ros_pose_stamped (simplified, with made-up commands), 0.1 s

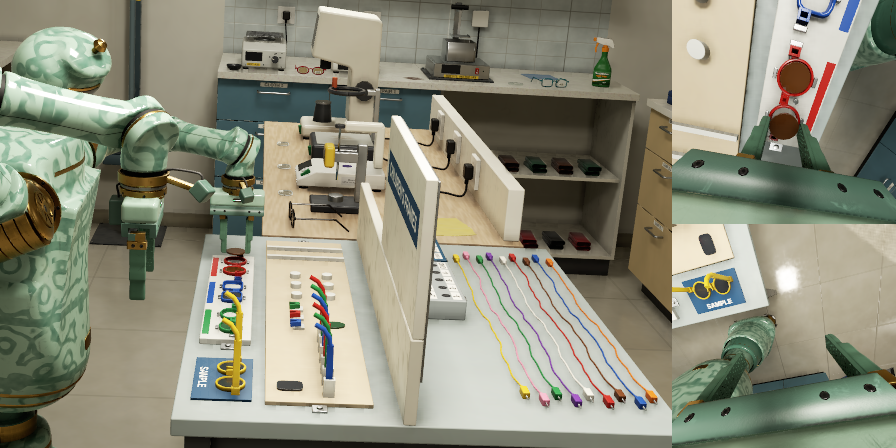R 286 -379 228, 0 0 -100, 0 -100 0, 110. L 404 371 40, 1 -1 -100, -100 -1 -1, 39. Base. Camera 436 -1874 751, 7 96 -28, 100 -6 6
right_pose: {position: {x: 0.2862, y: -0.3786, z: 0.2275}, orientation: {x: 1.000, y: 0.001, z: 0.000, w: 0.000}}
right_gripper: {position: 0.1100}
left_pose: {position: {x: 0.4041, y: 0.3707, z: 0.0395}, orientation: {x: 0.709, y: -0.705, z: 0.006, w: 0.002}}
left_gripper: {position: 0.0387}
base: {forward: 0.0000, left: 0.0000, turn_left: 0.000}

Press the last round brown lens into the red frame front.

right_pose: {position: {x: 0.2863, y: -0.3786, z: 0.2275}, orientation: {x: 1.000, y: 0.001, z: 0.001, w: 0.000}}
left_pose: {position: {x: 0.4036, y: 0.3709, z: 0.0331}, orientation: {x: 0.706, y: -0.708, z: 0.002, w: 0.004}}
left_gripper: {position: 0.0360}
base: {forward: -0.0001, left: -0.0002, turn_left: 0.000}
